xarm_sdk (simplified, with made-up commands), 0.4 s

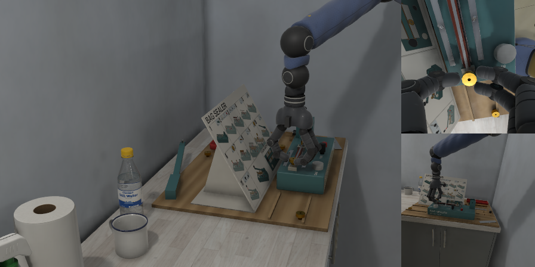R 667 -168 99, 0 0 -100, -100 1 0, 24, tips 0 -25 160, 15 22 161, -15 21 160. Base. Camera 119 1112 657, 54 -78 -32, -83 -56 -3
arm.set_servo_cartesian([667.1, -168.3, 99.3, 179.9, -0.1, -90.7])
arm.set_gripper_position(133)
arm.move_thumb(0.0, -24.7, 159.6)
arm.move_index(15.2, 21.9, 160.7)
arm.move_middle(-15.2, 21.2, 159.9)
base.move(0.0, 0.0, 0.0)

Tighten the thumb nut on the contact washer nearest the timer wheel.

arm.set_servo_cartesian([667.6, -168.6, 97.0, 180.0, -0.3, -90.7])
arm.set_gripper_position(80)
arm.move_thumb(0.0, -19.1, 158.1)
arm.move_index(15.2, 16.4, 159.6)
arm.move_middle(-15.2, 16.8, 159.9)
base.move(-0.1, 0.1, 0.0)
